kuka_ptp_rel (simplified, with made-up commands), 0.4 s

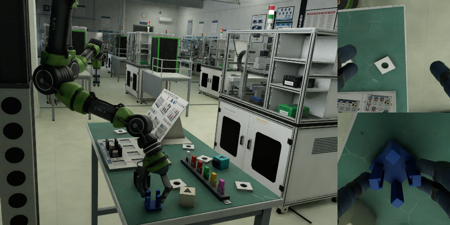R joints 39 -18 94 -16 -38 -155, 314 -430 38, 0 0 -100, -59 81 0, 48, tips 0 -32 145, 12 33 147, -12 33 146. L joints 56 -8 123 -15 -78 -158, 267 550 258, 0 0 -100, 17 99 0, 84, tips 0 52 146, 12 -50 147, -12 -50 147. Torso joints 816. Base. Camera 16 -1213 530, 38 89 -24, 93 -37 7

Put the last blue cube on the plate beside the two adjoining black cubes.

R: PTP_REL {A1 -8.82, A2 -1.84, A3 10.18, A4 -2.33, A5 -14.36, A6 5.18}
R: GRIP(33.7)
L: GRIP(84.8)
